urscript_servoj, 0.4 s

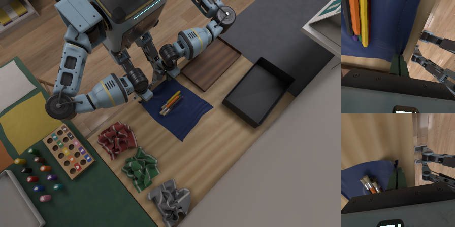R joints 96 60 -92 137 -110 85 -13, 332 -232 51, 1 0 -100, -100 -3 -1, 2. L joints 99 6 -94 109 74 -89 16, 330 -53 48, -1 -1 -100, -100 -3 1, 2. Torso joints 426. Base. Camera 721 -421 1004, -23 23 -94, 70 71 0
servoj([1.6791, 1.0433, -1.6027, 2.3927, -1.9162, 1.4799, -0.2343]) # right
rq_move(250) # right
servoj([1.7273, 0.0978, -1.6476, 1.9006, 1.2910, -1.5467, 0.2772]) # left
rq_move(250) # left
set_torso([0.426])
set_base([0.000, 0.000, 0.0000])

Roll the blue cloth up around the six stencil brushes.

servoj([1.7523, 1.0208, -1.5338, 2.3331, -1.7658, 1.5415, -0.2913]) # right
rq_move(255) # right
servoj([1.7681, 0.1083, -1.5790, 1.8535, 1.3834, -1.5815, 0.2071]) # left
rq_move(255) # left
set_base([0.000, 0.000, -0.0001])
